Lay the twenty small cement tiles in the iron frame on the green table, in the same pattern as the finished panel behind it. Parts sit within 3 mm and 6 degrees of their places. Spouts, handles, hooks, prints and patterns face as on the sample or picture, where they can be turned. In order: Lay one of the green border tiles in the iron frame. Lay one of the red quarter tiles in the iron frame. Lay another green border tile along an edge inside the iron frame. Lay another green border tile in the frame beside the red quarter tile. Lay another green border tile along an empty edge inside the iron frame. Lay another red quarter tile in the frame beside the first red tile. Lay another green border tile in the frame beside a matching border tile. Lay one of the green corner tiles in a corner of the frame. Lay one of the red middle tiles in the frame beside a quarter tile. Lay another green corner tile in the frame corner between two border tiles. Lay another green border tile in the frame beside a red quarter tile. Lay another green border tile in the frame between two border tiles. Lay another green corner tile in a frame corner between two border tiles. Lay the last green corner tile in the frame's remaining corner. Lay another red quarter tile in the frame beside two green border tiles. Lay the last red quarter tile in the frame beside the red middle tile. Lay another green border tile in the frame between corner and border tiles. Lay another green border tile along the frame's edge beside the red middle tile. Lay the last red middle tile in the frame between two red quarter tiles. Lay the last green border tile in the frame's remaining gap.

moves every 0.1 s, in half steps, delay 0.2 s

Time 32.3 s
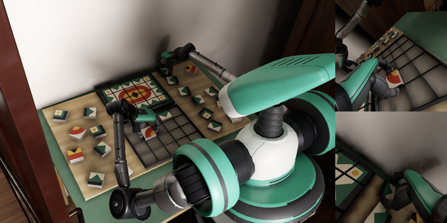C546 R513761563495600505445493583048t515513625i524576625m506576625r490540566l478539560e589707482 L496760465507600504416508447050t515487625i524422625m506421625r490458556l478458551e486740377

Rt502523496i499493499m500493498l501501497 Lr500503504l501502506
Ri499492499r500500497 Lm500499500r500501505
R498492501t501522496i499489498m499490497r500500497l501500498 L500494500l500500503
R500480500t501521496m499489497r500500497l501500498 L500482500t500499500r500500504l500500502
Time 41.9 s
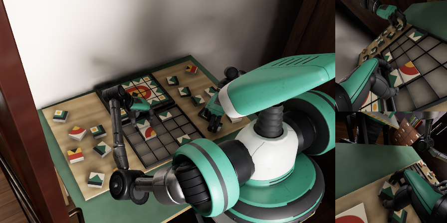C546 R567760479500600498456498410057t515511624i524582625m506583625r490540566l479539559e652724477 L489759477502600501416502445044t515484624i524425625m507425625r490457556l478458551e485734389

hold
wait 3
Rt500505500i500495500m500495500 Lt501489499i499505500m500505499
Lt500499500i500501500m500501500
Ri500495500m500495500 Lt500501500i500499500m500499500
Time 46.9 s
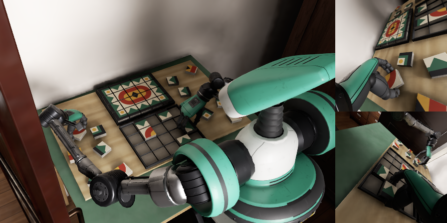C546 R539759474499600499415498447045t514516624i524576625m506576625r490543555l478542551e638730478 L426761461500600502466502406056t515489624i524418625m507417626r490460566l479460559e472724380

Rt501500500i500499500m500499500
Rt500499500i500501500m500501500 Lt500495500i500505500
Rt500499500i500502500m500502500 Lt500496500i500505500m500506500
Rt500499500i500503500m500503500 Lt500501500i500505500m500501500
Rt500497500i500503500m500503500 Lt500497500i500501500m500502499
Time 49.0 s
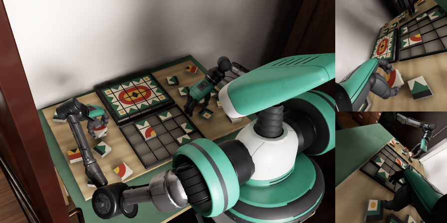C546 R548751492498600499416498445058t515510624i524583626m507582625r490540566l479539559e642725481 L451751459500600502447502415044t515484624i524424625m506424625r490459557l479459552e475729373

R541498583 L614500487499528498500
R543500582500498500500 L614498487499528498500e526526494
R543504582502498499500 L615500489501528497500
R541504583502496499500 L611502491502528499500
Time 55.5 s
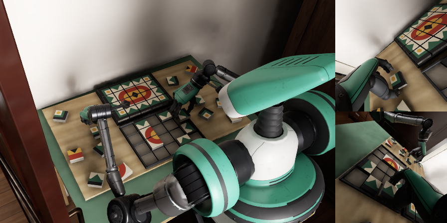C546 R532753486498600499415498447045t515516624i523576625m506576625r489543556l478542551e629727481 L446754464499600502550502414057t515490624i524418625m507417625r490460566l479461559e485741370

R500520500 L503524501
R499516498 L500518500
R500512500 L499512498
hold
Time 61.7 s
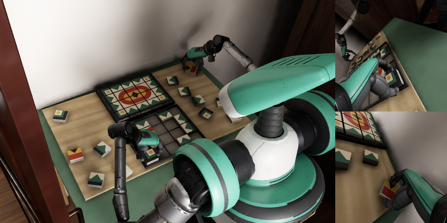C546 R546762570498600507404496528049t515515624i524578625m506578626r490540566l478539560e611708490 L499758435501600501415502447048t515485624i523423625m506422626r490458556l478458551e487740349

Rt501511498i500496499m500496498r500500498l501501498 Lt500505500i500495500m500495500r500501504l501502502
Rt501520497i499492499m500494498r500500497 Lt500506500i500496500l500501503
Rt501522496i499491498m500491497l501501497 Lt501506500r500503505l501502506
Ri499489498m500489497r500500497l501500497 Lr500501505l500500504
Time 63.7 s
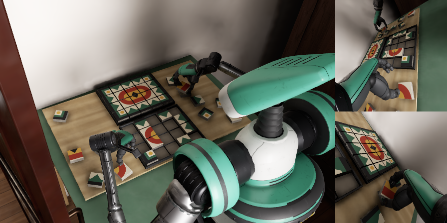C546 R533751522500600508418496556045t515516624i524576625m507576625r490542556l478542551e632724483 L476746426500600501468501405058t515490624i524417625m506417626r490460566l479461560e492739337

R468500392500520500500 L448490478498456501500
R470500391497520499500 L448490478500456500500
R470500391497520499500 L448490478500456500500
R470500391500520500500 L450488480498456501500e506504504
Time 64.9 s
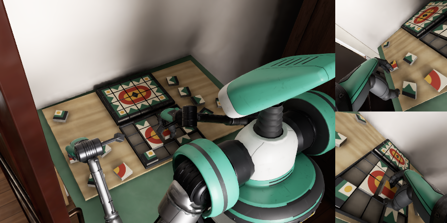C546 R516752461503600507447495585045t515516624i524576625m507576625r490543556l478542551e602737466 L447739414500600500553500415058t515490624i524417625m506417626r490460566l479461560e495740335

hold
L502500499500498500500
hold
hold
hold
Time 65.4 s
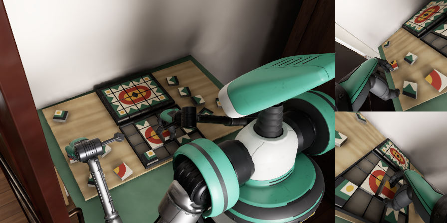C546 R516752460504600507447496585045t515516624i524576625m507576625r490543556l478542551e601737466 L447740414500600500554500416058t515490624i524417625m506417626r490460566l479461560e495740335

R498510501
R498524501
R498530501
R500528500
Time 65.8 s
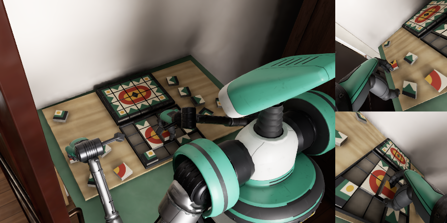C546 R516754460504600507447496585045t515516624i524576625m507576625r490543556l478542551e601738466 L447740414500600500554500416058t515490624i524417625m506417626r490460566l479461560e495740335

R500520500
R501512502t503521496m499490497
R501506502
hold
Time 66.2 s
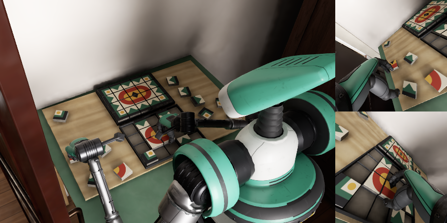C546 R516759460504600507447496585045t515516624i524576625m507576625r490543556l478542551e603739465 L447740414500600500554500416058t515490624i524417625m506417626r490460566l479461560e495740335

hold
R500500500
hold
hold
Rt502520496i499490499m499491498
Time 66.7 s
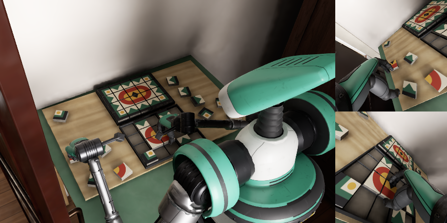C546 R516760460504600507447496585045t516516624i524576625m506576625r490543556l478542551e603740465 L447740414500600500554500416058t515490624i524417625m506417626r490460566l479461560e495740335

Rt501510499i500495500m500496499
Rt500499500i500501500m501500500
Rm500501500
Rt500498500i500502500m500502500
Rt500499500i500502500m500502500
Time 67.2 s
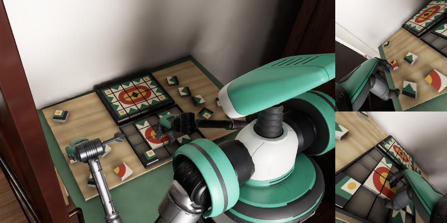C546 R516760460504600507447496585047t516515624i524577626m506576625r490543556l478542551e603740465 L447740414500600500554500416058t515490624i524417625m506417626r490460566l479461560e495740335

R500500500t500497500i500503500m500503500
Rt500496500i500504500m500504500r500498503l500500502
Rt500497500m500504500r500498506l501498505
Rt500499500r500498506l500499503
Rr500500503l501498505
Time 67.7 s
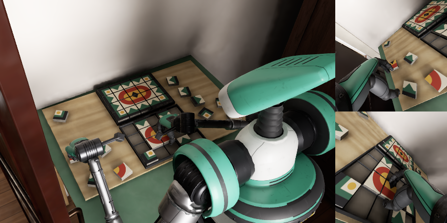C546 R516760461504600507447496585053t516512624i524580625m506580625r490543556l478542551e603740465 L447740414500600500554500416058t515490624i524417625m506417626r490460566l479461560e495740335

R500490500r500500502l501499504
R500476500r500500502l501499504
R503462501r500499503
R505454502500498500500r500500502
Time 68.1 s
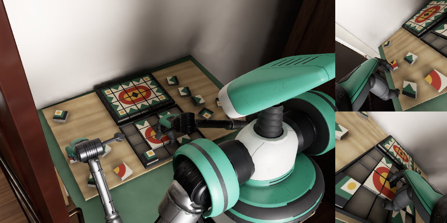C546 R516759461504600507447496585057t516510624i524582625m506583625r490541562l479539557e603739465 L447740414500600500554500416058t515490624i524417625m506417626r490460566l479461560e495740335

R519450514498494501500r500500502e509484522
R540450533498490501500
R564458554498484501500t499500500
R581466570497478503500
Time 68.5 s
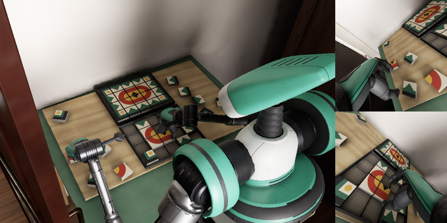C546 R517750462503600507446496584057t516510624i524582625m506583625r490540565l479539559e602737467 L447740414500600500554500416058t515490624i524417625m506417626r490460566l479461560e495740335

R591478577497476503500
R594496580496476502500
R593516578496476500500e645472509
R591532577496478502500
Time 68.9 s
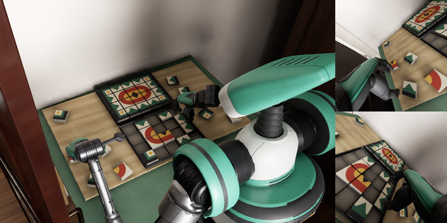C546 R534743476500600505434496575057t515510624i524582625m506583625r490540566l479539559e623735475 L447740414500600500554500416058t515490624i524417625m506417626r490460566l479461560e495740335

R579538569498480501500
R564540554498484501500 L500498500
R540534533498490501500
R518524516
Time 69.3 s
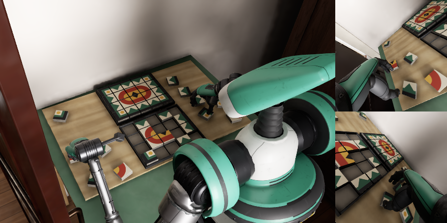C546 R553749492499600502422498562057t515510624i524582625m506583625r490540566l479539559e653728474 L447740414500600500554500416058t515490624i524417625m506417626r490460566l479461560e495740335

R505514507
hold
hold
hold
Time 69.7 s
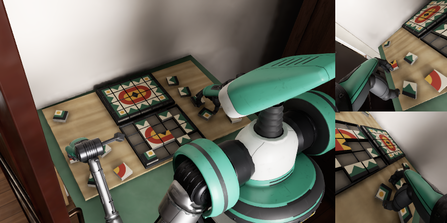C546 R558754497498600501419498559057t515510624i524582625m506583625r490540566l479539559e661724471 L447740414500600500554500416058t515490624i524417625m506417626r490460566l479461560e495740335

hold
R500510500
R502520499
R502526499
R502524499
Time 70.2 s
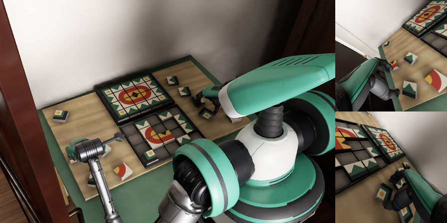C546 R558756497498600501419498559057t515510624i524582625m506583625r490540566l479539559e661725471 L447740414500600500554500416058t515490624i524417625m506417626r490460566l479461560e495740335

R499518498
R500512500
R500506500
hold
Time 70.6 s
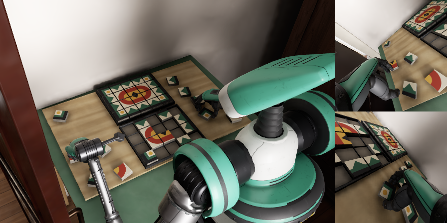C546 R558761497498600501419498559057t515510624i524582625m506583625r490540566l479539559e662726470 L447740414500600500554500416058t515490624i524417625m506417626r490460566l479461560e495740335

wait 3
Rt500505500i500495500m500495500
hold
Rt500505500i500495500m500495500
Rt500504500i500495500m500495500
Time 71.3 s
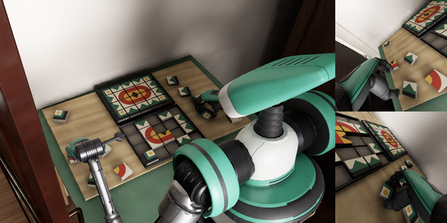C546 R558761497498600501419498559053t515512624i524580625m506581625r490540566l479539559e662726470 L447740414500600500554500416058t515490624i524417625m506417626r490460566l479461560e495740335

Rt500499500i500498500m500495500
Rt500503500m500499500
Rt501511499i499496499m500497499r500500498l500500499
Rt502520497i499492499m500494498r500500497l500500497
R500494500t502521496i499491498m500491497 L501500502
R500482500t501521496i499489498m499489497r500500497 L500502506
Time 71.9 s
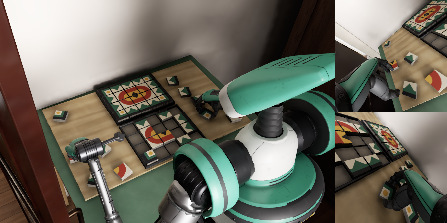C546 R558761497498600501419498559047t515514624i524576625m506577625r490540565l479539559e662726470 L447740414500600500554500416058t515490624i524417625m506417626r490460566l479461560e495740335

R500468500i499488498r500500497l501501498 L502506516501496502500
R497460499l501501498 L509510531501490502500
R482462499500506500500r500500497l501501498 L513514547500484500500
R460472502500514500500l500500498 L514518555500482500500
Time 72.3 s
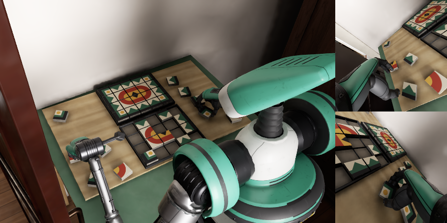C546 R558758497498600501419498559045t515516624i524576625m506576625r490540562l479539556e662725470 L447740416500600500555500416058t515490624i524417625m506417626r490460566l479461560e494740335

R438484502500520500500r500501497l500500498 L514522559503482501500
R418492502500526500500 L515522561503480501500
R409496499500530500500l500501498 L515524561503480501500
R407498500500532500500 L516526558503482501500
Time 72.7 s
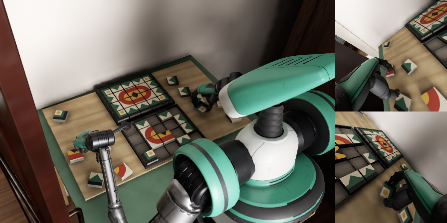C546 R550752497499600501425498566045t515516624i524576625m506576625r491540559l479540553e651730474 L450745427499600500565501424058t515490624i524417625m506417626r490460566l479461560e492741341

R416502500500528500500t501521496r499501499 L515526552503484501500
R433504500501522502500 L511524541500486500500
R457504501503514501500 L507520527500492500500
R480502500503508501500r500501499l500501499 L505514511
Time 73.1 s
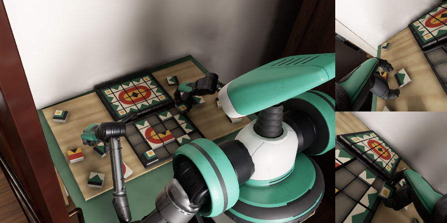C546 R531751497500600501442499581045t515516624i524576625m506576625r490541557l479541552e625735475 L453750440499600501575502434058t515490624i524417625m506417626r490460566l479461560e490743350

R496502500 L503508503501498502500
hold
hold
hold
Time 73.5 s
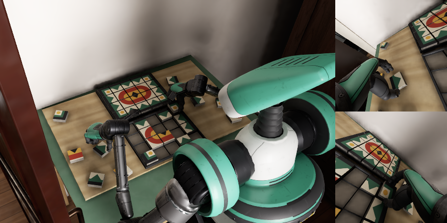C546 R525752497499600502448498585045t515516624i524576625m506576625r490542556l478542551e618735474 L454754443498600501578502437058t515490624i524417625m506417626r490460566l479461560e491744353

L499498498
hold
hold
hold
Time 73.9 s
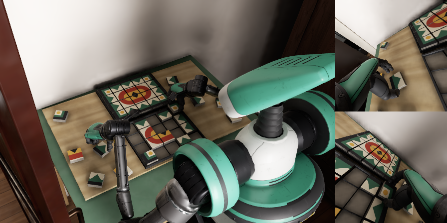C546 R525753497499600502448498585045t514516624i524576625m506576625r490542556l478542551e618735474 L454754443498600501578502438058t515490624i524417625m506417626r490460566l479461560e491744353

R498506501 L500510500
R496512502 L499520498
R497516499 L499524498
R500516500 L500522500
R500512500 L500518500
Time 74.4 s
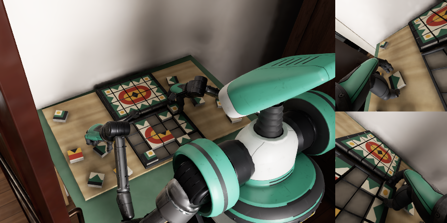C546 R524754498499600502448498585045t514516624i524576625m506576625r490542556l478542551e619735474 L454756443498600501578502438058t515490624i524417625m506417626r490460566l479461560e492745352

R500506500e503496503 L500510500
L500504500
hold
hold
